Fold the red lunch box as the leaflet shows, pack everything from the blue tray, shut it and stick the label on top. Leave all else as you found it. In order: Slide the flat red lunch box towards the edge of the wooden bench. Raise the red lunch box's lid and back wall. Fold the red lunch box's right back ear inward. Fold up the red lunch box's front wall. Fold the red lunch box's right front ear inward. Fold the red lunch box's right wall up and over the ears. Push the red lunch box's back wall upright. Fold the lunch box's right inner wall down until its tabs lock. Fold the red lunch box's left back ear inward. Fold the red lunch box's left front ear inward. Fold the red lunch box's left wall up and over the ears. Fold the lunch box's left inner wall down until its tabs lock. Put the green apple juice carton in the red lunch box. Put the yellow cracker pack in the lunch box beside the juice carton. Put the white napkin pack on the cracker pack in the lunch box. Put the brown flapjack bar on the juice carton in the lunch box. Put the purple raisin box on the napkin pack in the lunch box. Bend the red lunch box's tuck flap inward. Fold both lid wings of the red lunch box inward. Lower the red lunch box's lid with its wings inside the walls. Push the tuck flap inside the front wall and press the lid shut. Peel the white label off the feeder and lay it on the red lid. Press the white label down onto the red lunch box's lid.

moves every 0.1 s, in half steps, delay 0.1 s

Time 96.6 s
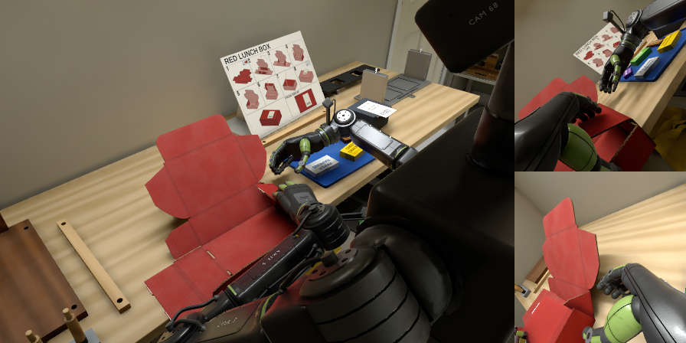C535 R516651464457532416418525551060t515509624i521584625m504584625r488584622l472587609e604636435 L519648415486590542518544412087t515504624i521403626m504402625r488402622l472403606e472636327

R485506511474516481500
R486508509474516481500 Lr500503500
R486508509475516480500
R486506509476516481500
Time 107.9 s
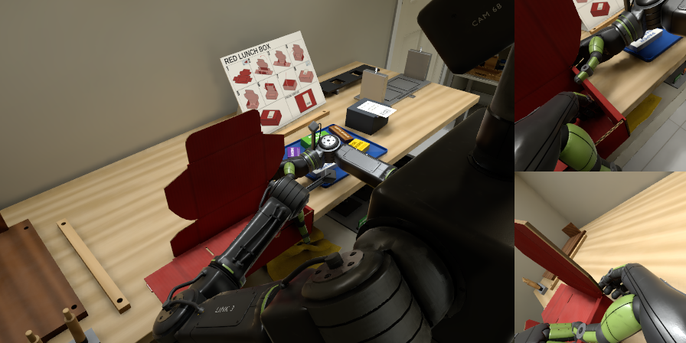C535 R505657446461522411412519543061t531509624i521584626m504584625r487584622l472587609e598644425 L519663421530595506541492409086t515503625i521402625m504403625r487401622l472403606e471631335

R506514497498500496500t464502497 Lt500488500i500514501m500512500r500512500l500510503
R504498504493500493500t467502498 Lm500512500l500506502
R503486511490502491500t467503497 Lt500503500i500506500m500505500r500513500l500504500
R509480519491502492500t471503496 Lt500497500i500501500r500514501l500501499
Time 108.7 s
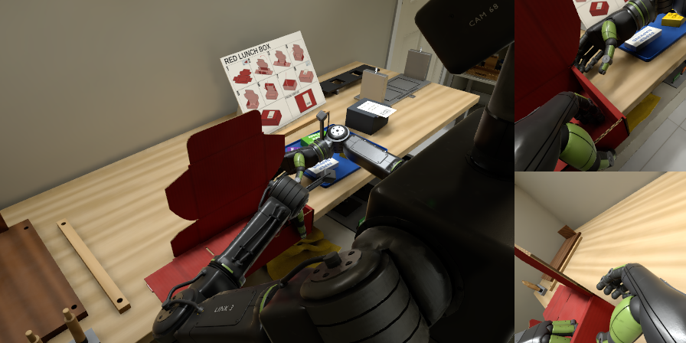C535 R515654455459523412413518545058t494511621i521584626m504584625r487584622l472587609e604641429 L520664421531595505541492409034t517474624i520430625m504421625r488410621l473417610e471631335

R551504500525500520500t518498504e545510484 L494486486496502496500t500483495i500510498m500512499r499519501l500510499
R557500470521498516500t514499502e562518470 L491460481496504496500t499495499i500504500m500510500r499522501l500515500
R557488444517492511500t508499501 L491432481t498520504i500491502m500500501r500506500l500503500
R549476431519488506500t504500500 L494422483t498531504i501479502m500486501r500489500l500490500e478466512
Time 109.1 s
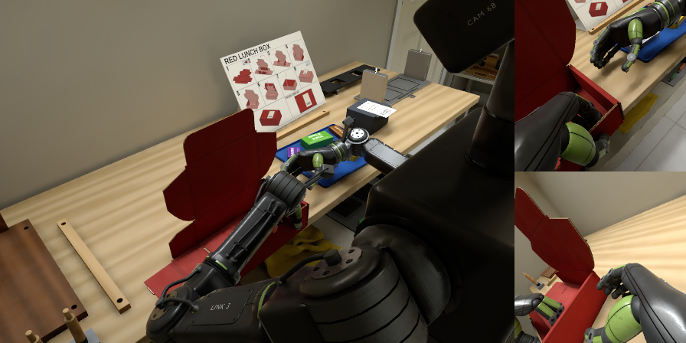C535 R526655453457531416411501546060t513509624i521584626m504584625r487584622l472587609e612644425 L519658419532595503539489408014t517462621i520436624m504431624r487429622l472428609e469630335

R528480452511490502500 L497448489r500487500
Lt500512500m500491500r500491500
Lt500504500l500497500
R499498499500500500500 L499498499r500499500l500497500
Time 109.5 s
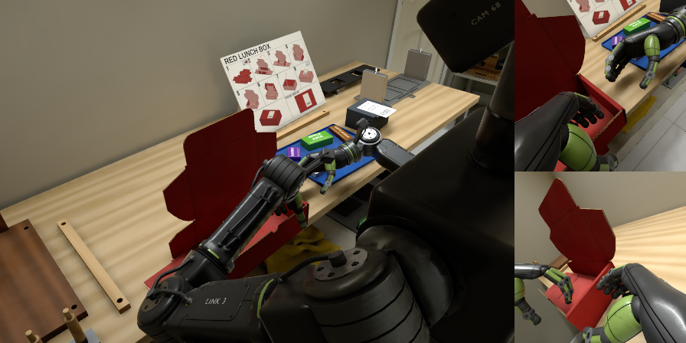C535 R531652445460536416409496541060t515509624i521584626m504584625r487584622l472587609e620645420 L518649417533595502539489409060t515490624i521416625m504416625r487416622l472416609e466625336

R501494490506498500500 L495490493501500499500
R504482474516488501500 L476474481504496496500
R504470460526480502500 L458462472507494493500
R504464455530476503500 L449456470508494491500
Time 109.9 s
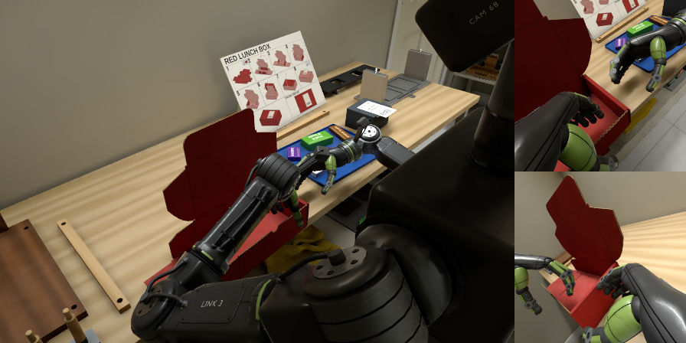C535 R531650442465543416407493535060t515509624i521584626m504584625r487584622l472587609e621645421 L515646415535594505540490409061t515491624i521416625m504416625r487415622l472413609e465625334

R501468457530476503500 L446460470508492491500
R496474466530476503500 L438476465509490490500
R490480472530476503500 L426492460512490487500
R485482475530476503500 L422498458513490485500
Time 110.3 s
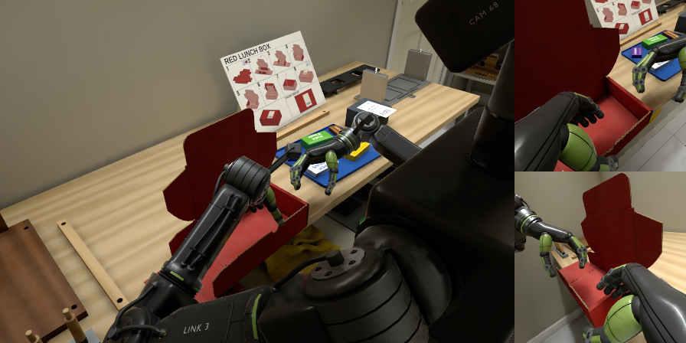C535 R531644434480562424402484512060t515509624i521584626m504584625r487584622l472587609e620642425 L500639408542589515546493412061t515491624i521416625m504416625r487415622l472413609e457622315

R482484478530476503500 L422498458513490485500
R479488481529476504500 L423498457513490485500e490476399
R478490483529478504500 L423500460513488485500e494470403
R478492483530478503500 L423500460513488485500
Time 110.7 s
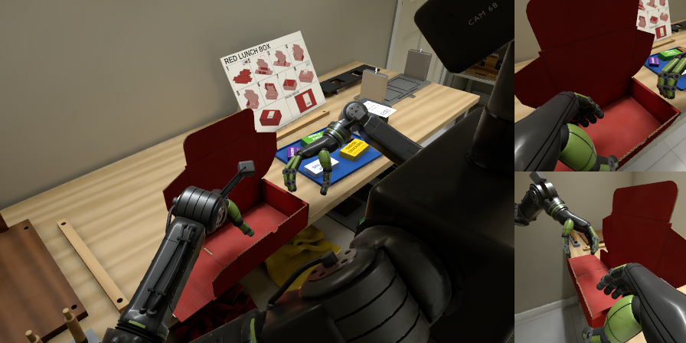C535 R528642431490576435402481493060t515509624i521584626m504584625r487584622l472587609e616640429 L485639400549583526552497414061t515491624i521416625m504416625r487415622l472413609e455620298

R478492483530476503500 L425502461513490485500
R477492484530476503500 L423506465512490487500
R475494486530478503500 L422512475511490488500
R478496485529478504500 L421522485509492490500
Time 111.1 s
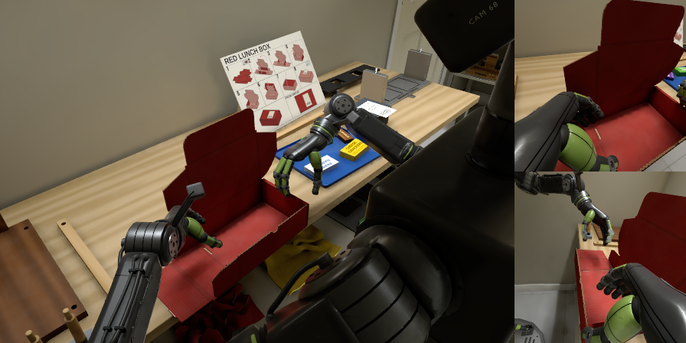C535 R523641428498588453406483472060t515509624i521584626m504584625r487584622l472587609e608636434 L468639393555574538558499419061t515491624i521416625m504416625r487415622l472413609e455613280

R477498484529476504500 L423530495508492491500
R477498484530476503500 L428536502507494493500
R475502486530478503500 L431540507507496493500
R474506484529478504500 L433540512507496493500
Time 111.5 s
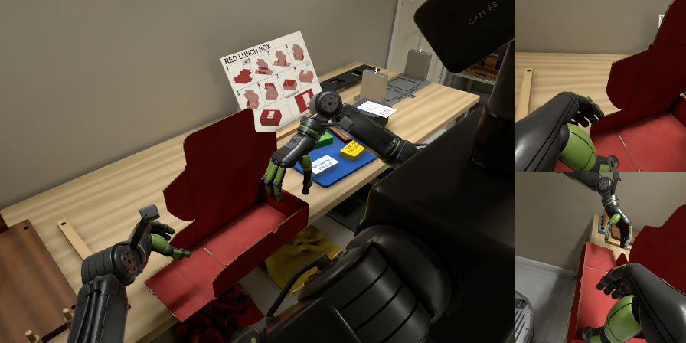C535 R516642425503597477414491450060t515509624i521584626m504584625r487584622l472587609e598633437 L449647393558567546562500422061t515491624i521416625m504416625r487415622l472413609e457614279

R471516482529478504500 L436538523507496493500
R468538482527480503500 L450534543508496491500
R465562482520482502500 L465528562511498488500
R465580485511490502500 L476524573512498487500
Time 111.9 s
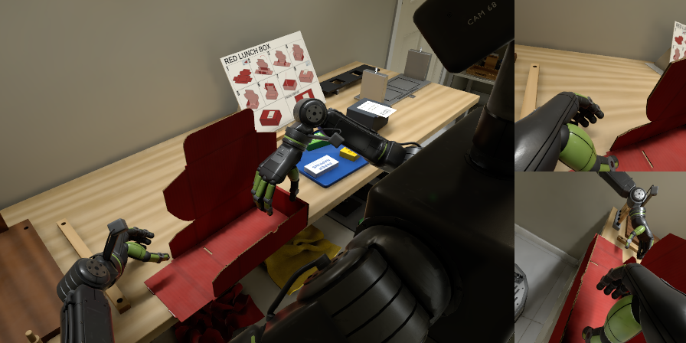C535 R510648423503600495422499437060t515509624i521584626m504584625r487584622l472587609e593632437 L438654400561560551564500423061t515491624i521416625m504416625r487415622l472413609e458621287

R471580487 L489518568511498488500
R485548492 L498506538
L502498510
hold
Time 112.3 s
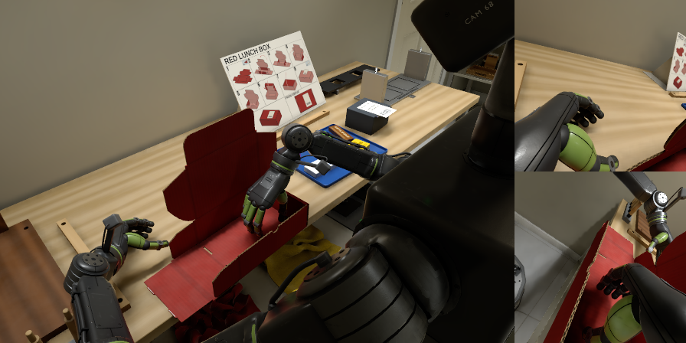C535 R505662421503600498424501435060t515509624i521584626m504584625r487584622l472587609e590636433 L435657412565553555565500424061t515491624i521416625m504416625r487415622l472413609e460628303

hold
hold
hold
R503498500 L503498503
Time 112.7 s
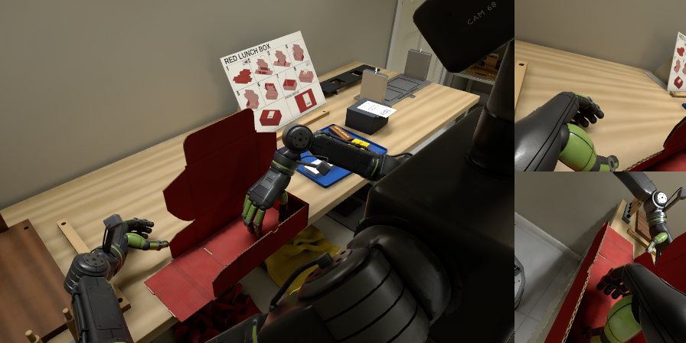C535 R505662420502600498424500435060t515509624i521584626m504584625r487584622l472587609e590636433 L435657411565553555565500424061t515491624i521416625m504416625r487415622l472413609e460628303

hold
R506498500 L504496501
hold
hold
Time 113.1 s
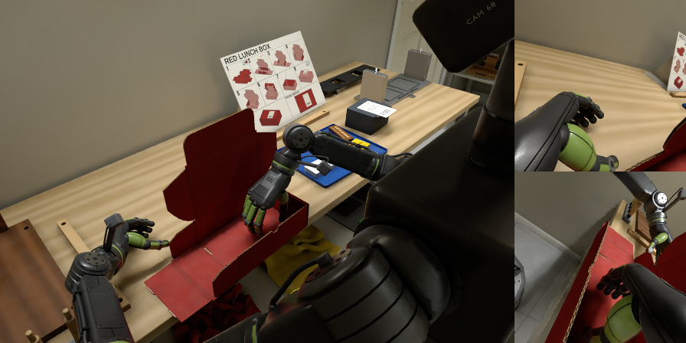C535 R505662420502600498424500435060t515509624i521584626m504584625r487584622l472587609e591636433 L436657412565553555565500424061t515491624i521416625m504416625r487415622l472413609e460628303

hold
Le505508507
Le515520511
Le522528517
Le526530521
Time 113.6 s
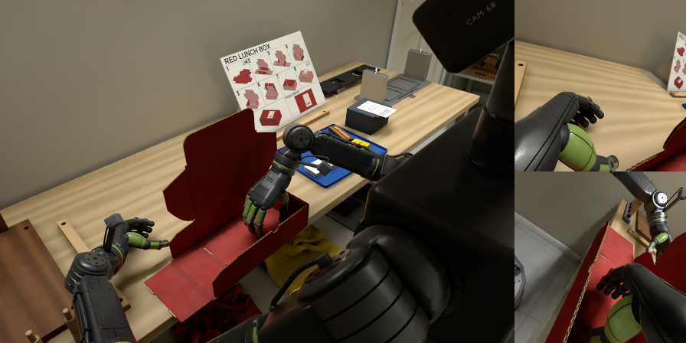C535 R505662420502600498424500435060t515509624i521584626m504584625r487584622l472587609e591636433 L435657412565553555565500424061t515491624i521416625m504416625r487415622l472413609e463631304

Le528530523
Le527528524
L501498499e525524526
Le516514518
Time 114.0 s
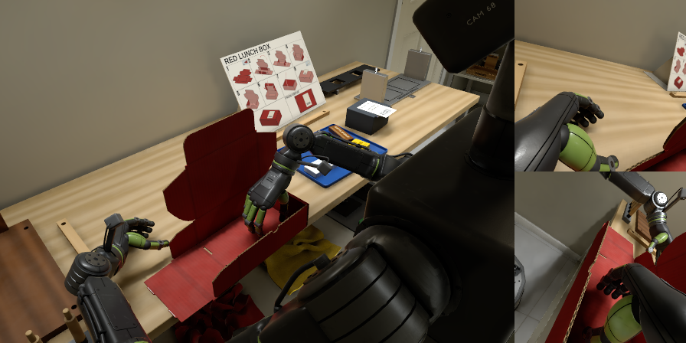C535 R505662421502600498424500435060t515509624i521584626m504584625r487584622l472587609e591636433 L436657412565553555565500424061t515491624i521416625m504416625r487415622l472413609e469637309

hold
L503498500500500500500
R501498499
hold
R500500500
R499506504500498500500 L509496502500498500500
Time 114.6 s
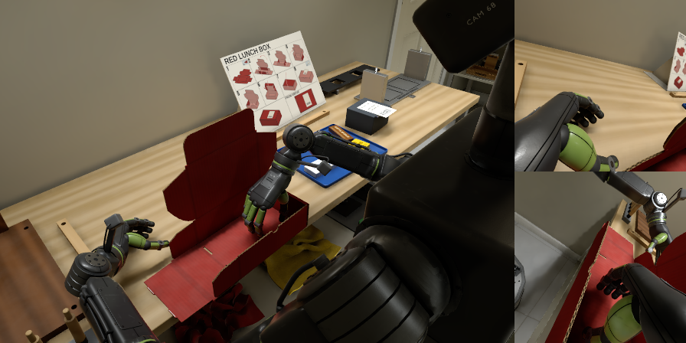C535 R505662420502600498424500435060t515509624i521584626m504584625r487584622l472587609e591636433 L436657412565553555565500424061t515491624i521416625m504416625r487415622l472413609e470638310

R497510506500496500500 L513496506500496500500
R496514504500496500500 L516496509500494500500
R495514506499494501500 L517498508500494500500
R495514506499494501500 L517498508500494500500
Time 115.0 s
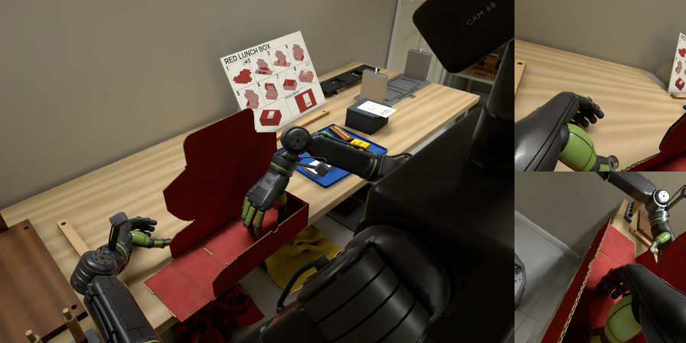C535 R504664421503600498425501434060t515509624i521584626m504584625r487584622l472587609e590636433 L438657413563553557567500425061t515491624i521416625m504416625r487415622l472413609e471639309

R495514506500496500500 L516496506500496500500
R495516506500496500500 L516498506500496500500
R497516506500494500500 L515498508500494500500
Rt497501500 L509498505
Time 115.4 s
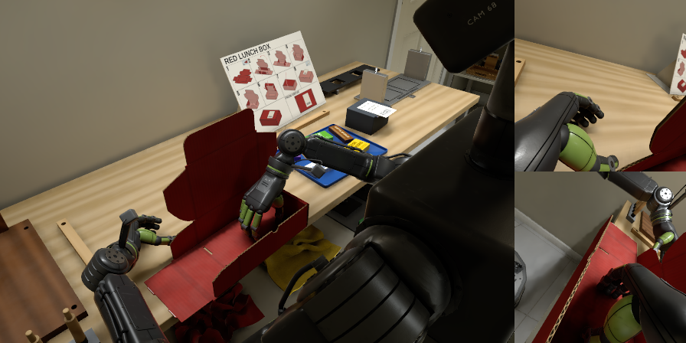C535 R502667423502600497428500430061t518508624i521584626m504584625r487584622l472587609e587635433 L441657415561553559570500428061t515491624i521416625m504416625r487415622l472413609e473641308

R502516504m500501501
R502516504500500500500t494502500
hold
Rt493502500
Rt492503500
